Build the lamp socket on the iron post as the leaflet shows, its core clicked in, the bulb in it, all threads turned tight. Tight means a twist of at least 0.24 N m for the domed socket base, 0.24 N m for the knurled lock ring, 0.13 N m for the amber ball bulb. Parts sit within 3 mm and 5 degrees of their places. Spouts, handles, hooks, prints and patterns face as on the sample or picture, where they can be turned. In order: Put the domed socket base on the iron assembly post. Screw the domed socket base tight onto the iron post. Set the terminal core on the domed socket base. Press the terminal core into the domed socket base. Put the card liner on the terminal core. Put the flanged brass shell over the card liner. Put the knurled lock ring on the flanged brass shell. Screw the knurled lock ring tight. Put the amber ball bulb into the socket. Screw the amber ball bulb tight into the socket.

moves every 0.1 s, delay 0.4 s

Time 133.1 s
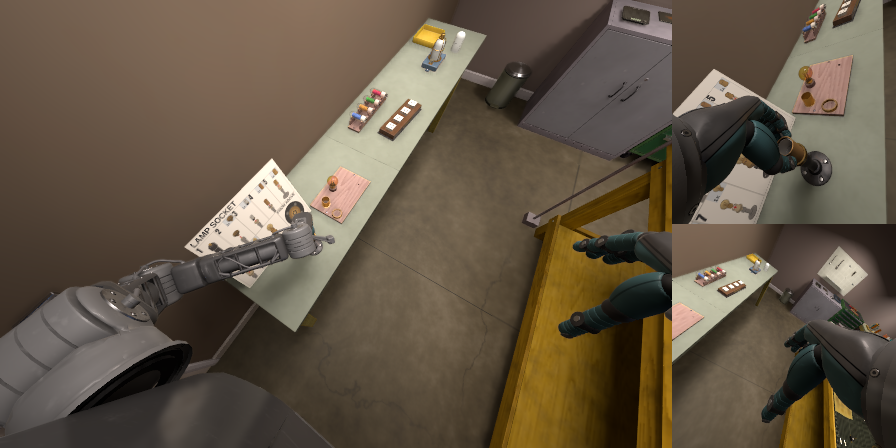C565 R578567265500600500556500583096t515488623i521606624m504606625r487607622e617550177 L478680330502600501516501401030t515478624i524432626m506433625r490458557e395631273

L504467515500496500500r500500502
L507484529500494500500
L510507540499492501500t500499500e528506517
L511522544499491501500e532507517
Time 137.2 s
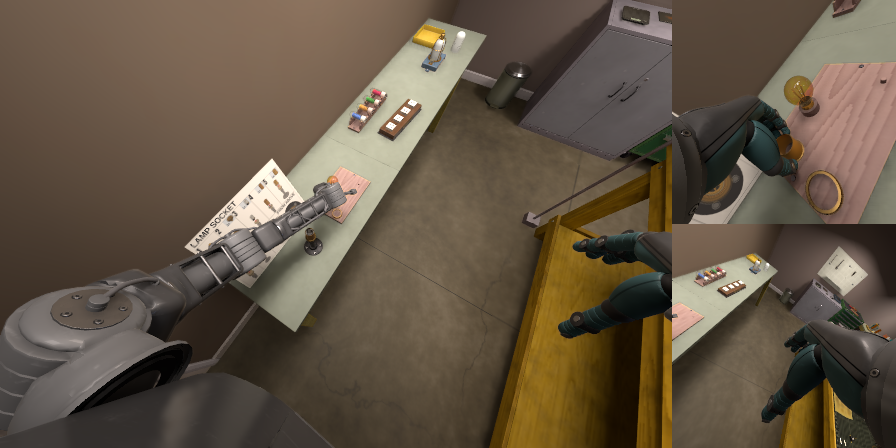C565 R578567265500600500556500583096t515488623i521606624m504606625r487607622e617550177 L490707380500600500547500412039t515481624i524427626m506426626r490460566e442631294

Li500501499m500506500
Lt500492499i499506499m500502499
Lt501485497i499508498m500502498r500500498
Lr500500497
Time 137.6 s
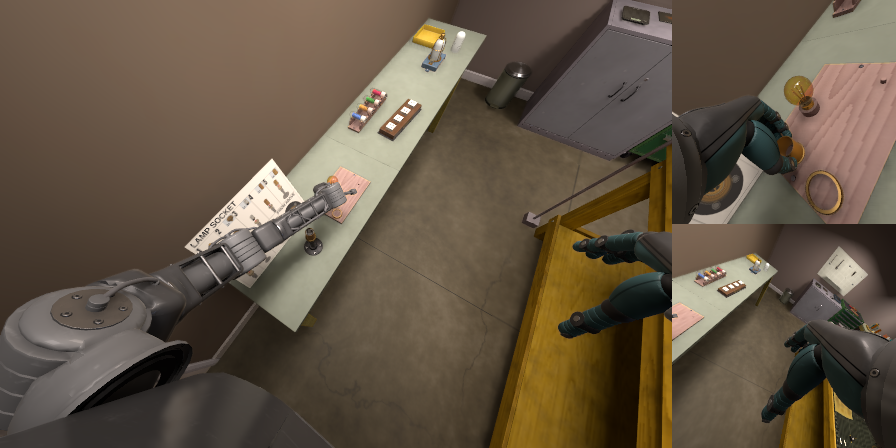C565 R578567265500600500556500583096t515488623i521606624m504606625r487607622e617550177 L490707380500600500547500412031t515479625i524433626m506432626r490460566e442631294

L500495500t501486497i499508498m500504498
L500487500r500500497
L499477497500501500500i498509498m499506499r500500497e485501501
L497470491m499506498e477503498
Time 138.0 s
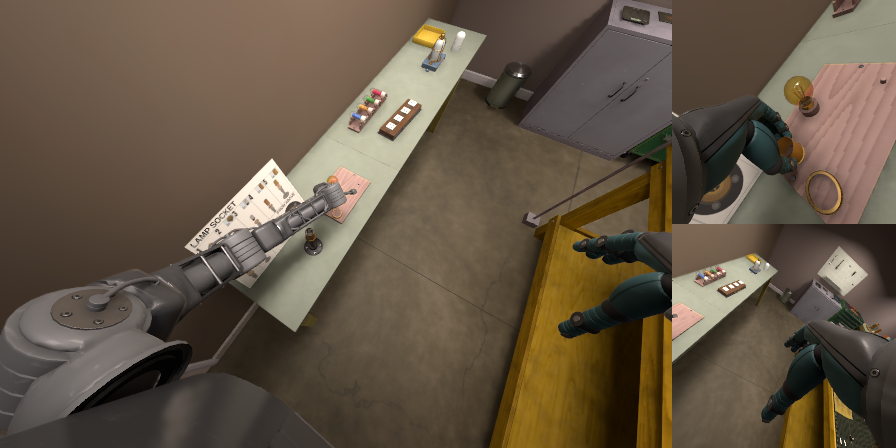C565 R578567265500600500556500583096t515488623i521606624m504606625r487607622e617550177 L490707380500600500547500412029t515478625i524435626m507433625r490460564e442631294

L494466481500503501500r500500497e470506493
L492465471500505500500t502485497i499510497e465507488
L490465465500506500500t502483497i499511497m500506498r500499497e462506486
L490466462500506500500t502483496e464504486
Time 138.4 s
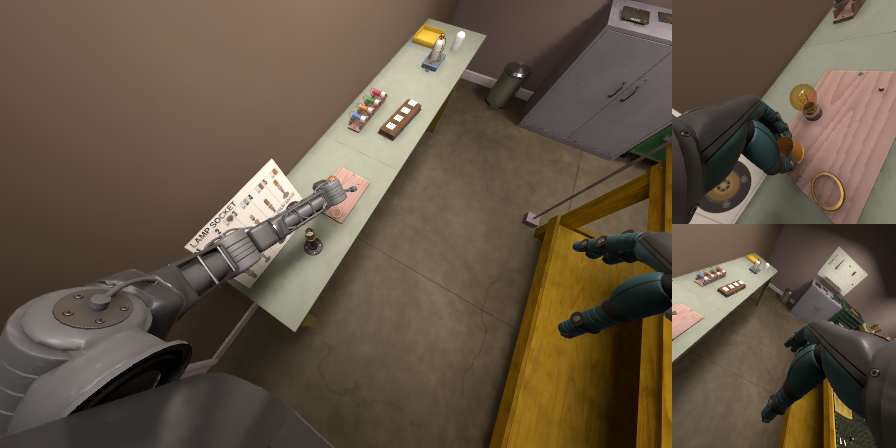C565 R578567265500600501556500583096t515488623i521606624m504606625r487607622e617550177 L490699378500600500546501411029t515478624i524435626m506433626r490460560e436631294

L490467461499506500500e467502487
L490467460499506500500r500499499e469499488
L490467460500505500500
L490467460500506500500
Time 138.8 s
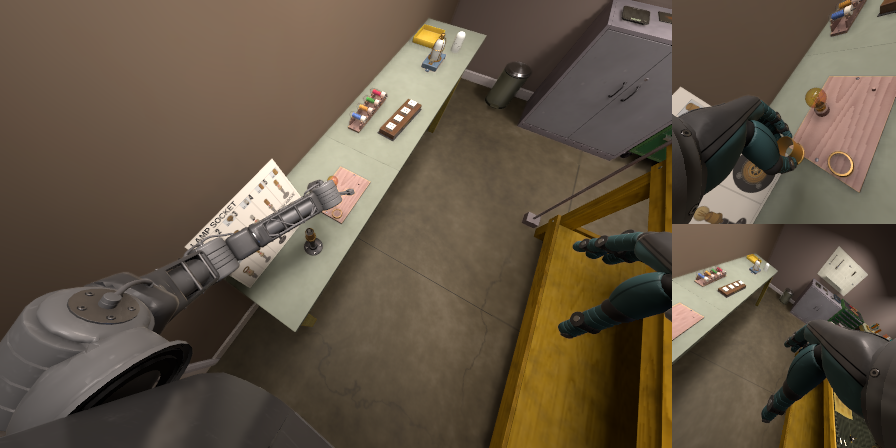C565 R577567265500600500556500583096t515488623i521606624m504606625r487607622e617550177 L487686366500600501540501409028t515478625i524435626m506434625r490459557e425633289

L490468460499506501500
L489469460499506501500
L491481464500505500500
L493502471500504500500e482496490
